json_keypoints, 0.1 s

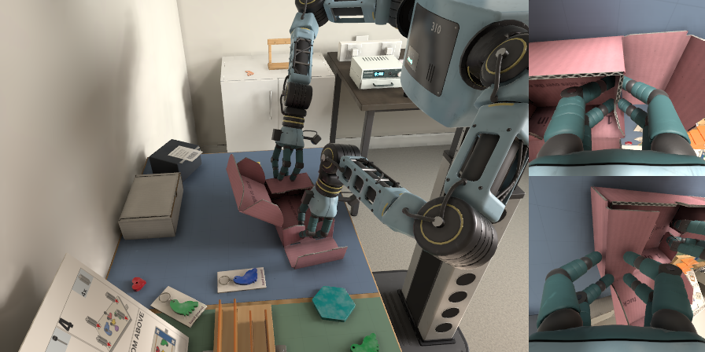R 413 -58 84, 21 47 -86, -30 87 39, 27, tips 18 -27 130, 19 16 128, -19 17 131, -19 -12 129. L 370 112 29, 28 3 -96, -11 99 0, 0, tips 18 6 129, 19 -8 128, -19 -7 128, -19 8 128. Base. Camera 507 770 690, -4 -81 -59, -100 6 -2
{"right": {"points": [387.0, -114.4, 187.4, 419.7, -78.9, 75.1, 405.3, -38.0, 93.7], "thumb": [18.2, -27.2, 129.6], "index": [18.6, 16.2, 128.2], "middle": [-18.6, 16.8, 130.8], "ring": [-18.6, -12.1, 129.5]}, "left": {"points": [336.1, 108.4, 144.2, 368.7, 121.8, 29.1, 370.9, 101.9, 29.1], "thumb": [18.3, 5.9, 129.1], "index": [18.6, -7.5, 128.4], "middle": [-18.6, -6.7, 127.6], "ring": [-18.6, 7.8, 127.7]}, "base": [0.0, 0.0, 0.000]}

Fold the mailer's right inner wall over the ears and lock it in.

{"right": {"points": [387.8, -114.4, 186.2, 421.6, -82.3, 72.2, 404.9, -34.7, 93.9], "thumb": [18.2, -27.5, 128.9], "index": [18.6, 23.7, 127.7], "middle": [-18.6, 25.7, 130.7], "ring": [-18.6, -22.5, 131.0]}, "left": {"points": [336.9, 108.4, 141.8, 369.1, 121.6, 26.5, 371.2, 101.8, 26.6], "thumb": [18.8, -5.9, 123.3], "index": [19.6, 10.5, 118.4], "middle": [-18.1, 5.0, 121.9], "ring": [-17.6, -3.2, 122.7]}, "base": [-0.1, 0.1, 0.000]}
